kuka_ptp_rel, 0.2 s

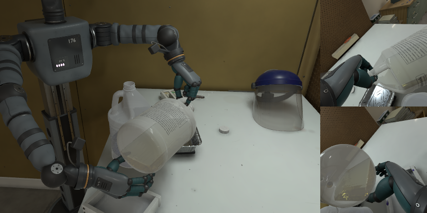R joints 80 18 -133 31 -146 -55 -19, 605 -41 133, -23 95 -23, 95 17 -26, 73, tips 16 3 124, 21 91 126, 4 90 125, -12 91 122, -27 92 108. L joints 91 48 -79 96 64 -78 68, 552 183 232, 1 -19 -98, -96 -29 4, 0, tips 15 -41 123, 17 -49 122, 6 -45 63, -10 -43 55, -22 -42 51. Torso joints 789. Camera 1076 -379 643, -66 58 -48, 66 75 1

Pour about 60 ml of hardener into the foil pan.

R: GRIP(73.3)
L: PTP_REL {A1 -0.15, A2 0.08, A3 -0.03, A4 0.01, A5 -0.09, A6 0.16, A7 -0.02}
